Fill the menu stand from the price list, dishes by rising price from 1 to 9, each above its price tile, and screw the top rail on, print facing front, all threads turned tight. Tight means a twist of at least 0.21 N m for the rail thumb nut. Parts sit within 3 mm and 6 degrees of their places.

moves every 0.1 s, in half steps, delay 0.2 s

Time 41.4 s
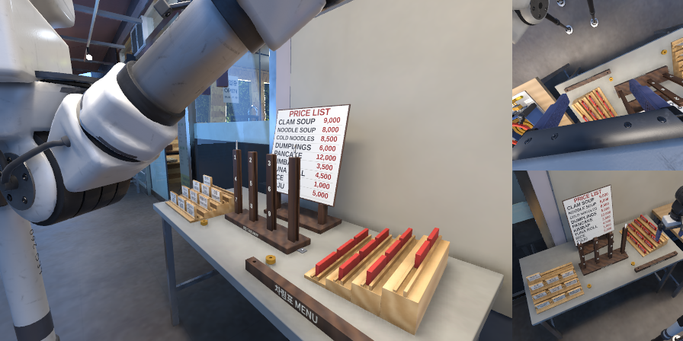C510 R481479377500600500457500590110e516458304

hold
R500494500
R500482500e500482500
R500464500e500464500
R500450500e500452500
R500446500e500452502
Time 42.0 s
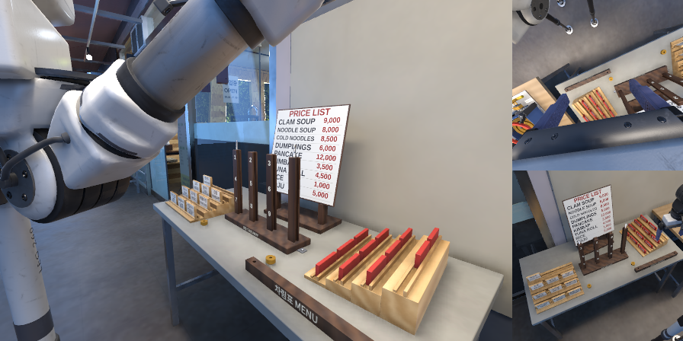C510 R481477377500600500457500590110e515457304

R500450500e500452502
R500452500e500452500
R500454500e500452500
R500460500e500456498
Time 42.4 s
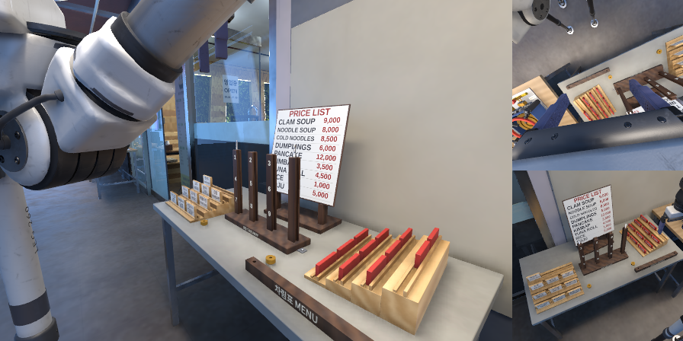C510 R481466377500600500457500590110e515448304

R500476500e503468497
hold
hold
hold
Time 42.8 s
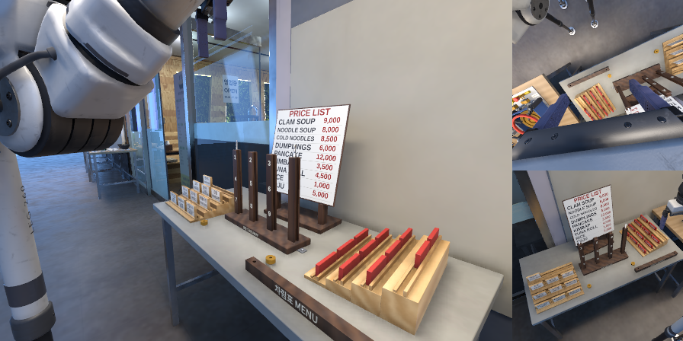C510 R481459377500600500457500590110e515439304

hold
hold
R500500500
B504505504
B510513512
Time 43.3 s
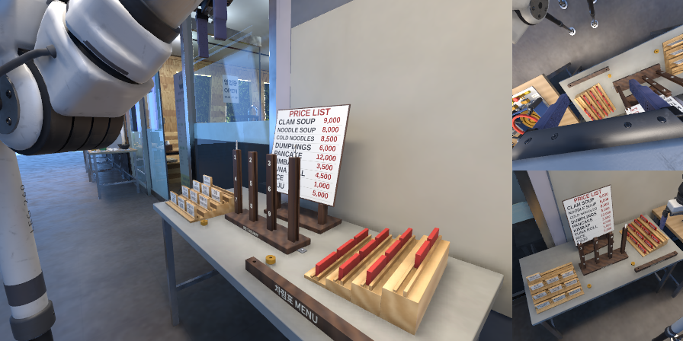C510 R481460377500600500457500590110e516439304

B518523520
B523531526
B528537531
B529540534
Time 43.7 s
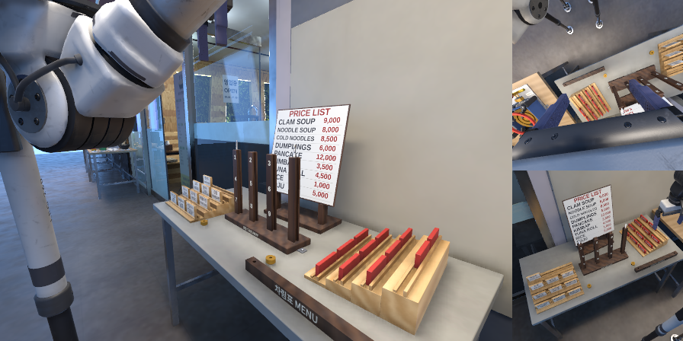C510 R479460387500600500454500589110e517439313

B530541535
B529539533
B526535530
B521528524
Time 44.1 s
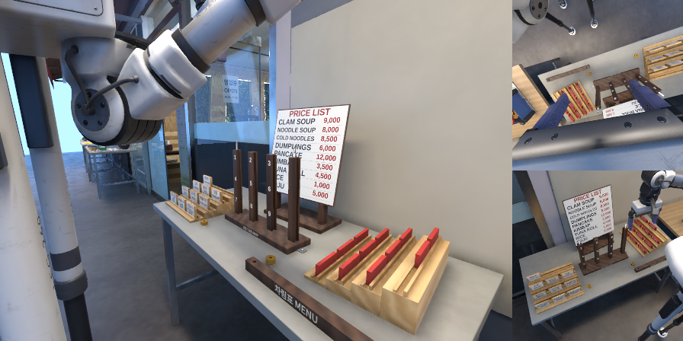C510 R474460415500600500446500584110e518439343

B515520517
B508511509
hold
hold
